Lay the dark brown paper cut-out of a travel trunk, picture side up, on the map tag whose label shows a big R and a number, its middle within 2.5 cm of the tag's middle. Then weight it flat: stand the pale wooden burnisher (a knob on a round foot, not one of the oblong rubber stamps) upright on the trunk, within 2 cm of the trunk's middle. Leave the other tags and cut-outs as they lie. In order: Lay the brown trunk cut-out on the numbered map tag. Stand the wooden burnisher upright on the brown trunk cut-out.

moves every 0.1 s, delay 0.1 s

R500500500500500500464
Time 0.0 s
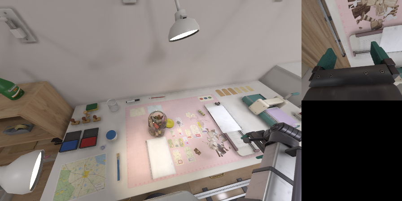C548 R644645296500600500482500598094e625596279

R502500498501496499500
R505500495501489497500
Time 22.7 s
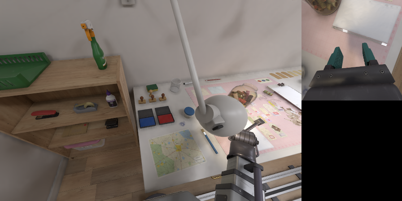C548 R622631312555570545563500423054e581596269

hold
hold
R495499507501498499506
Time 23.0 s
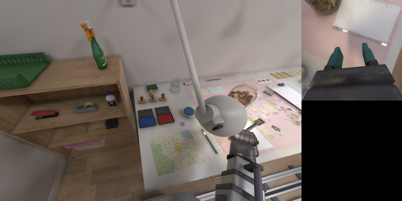C548 R622631312555570545563500423054e581596269

R488498515501496499500
R480497525502494498500
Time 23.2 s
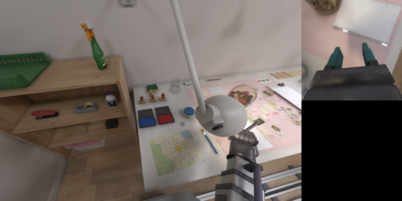C548 R621630313555570546564500423054e581596270

R473495533503493497500
R467495538503491497500
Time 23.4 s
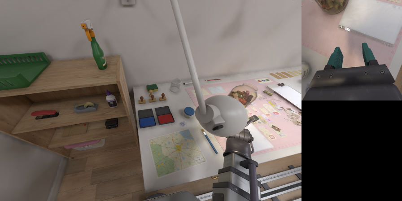C548 R617630318554569549567500426054e578596273

R464494539503490497500
R461494538504490497500
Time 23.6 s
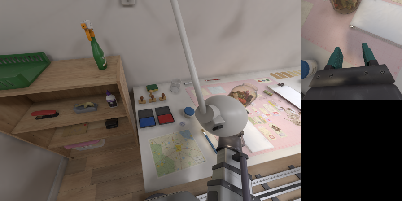C548 R610629326552566554572500430054e574596278

R459494537504490498500
R458494536504490498500
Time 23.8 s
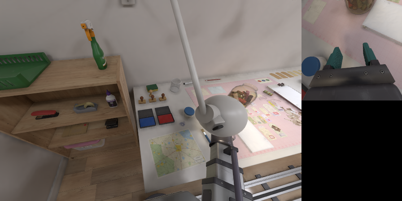C548 R602627335550564559576499435060e568596283

R457494535504490498500
R455495534503490498500
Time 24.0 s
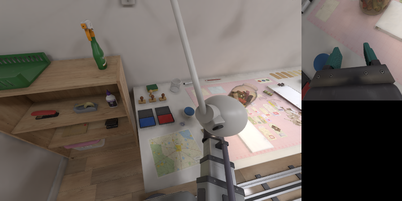C548 R593626342547561564581500441060e563596287

R455495533503490498500
R454495531504490499500
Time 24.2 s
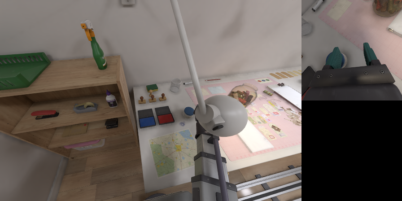C548 R584625350543559568585499447060e557596292

R453495530503490499500
R453496529503491499500
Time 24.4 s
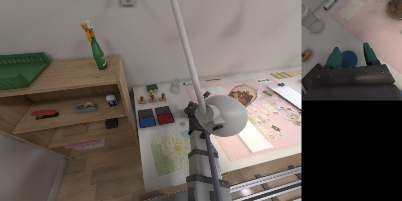C548 R574624356539557573588500453060e550596296

R453496528503491499500
R452497528502491500500
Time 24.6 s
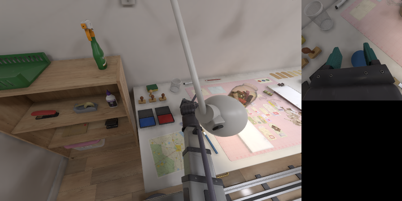C548 R564623363535555576591499459060e544596301

R453498528501491500500
R453499529501492500500
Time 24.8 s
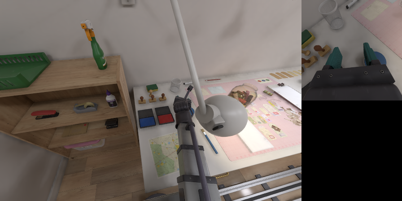C548 R554623369530554579593500464060e538596305

R452499528500492500500
R452500528500492500500
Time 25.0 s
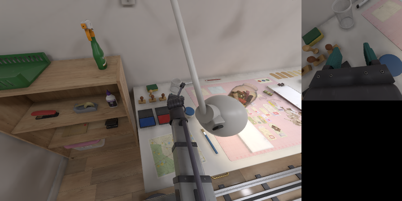C548 R544622375526553581595499470060e531596310

R452501528499492501500
R452502527499493501500
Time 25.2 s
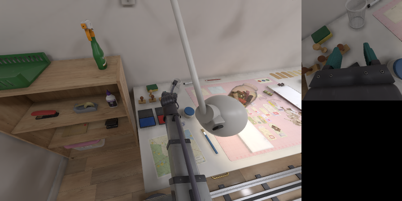C548 R534622381521553582597499475060e525596316

R453502526499493501500
R457502523498494500500
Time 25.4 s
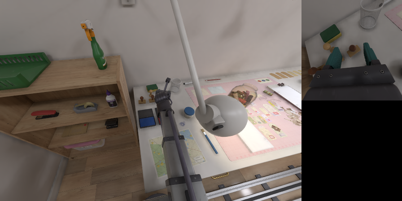C548 R523623387517554582598500480060e518596322

R463503520498495500500
R469502516498496501500
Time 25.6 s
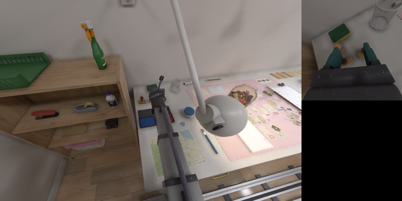C548 R514623392513555582599499485060e511596327

R476502512499497501500
R484501508499497500500
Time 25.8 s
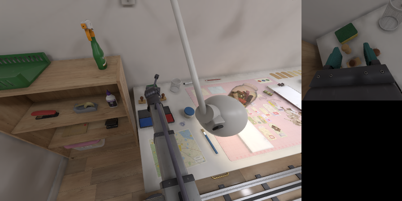C548 R507624396511556582599499487060e506596331

R490501505
R495500502
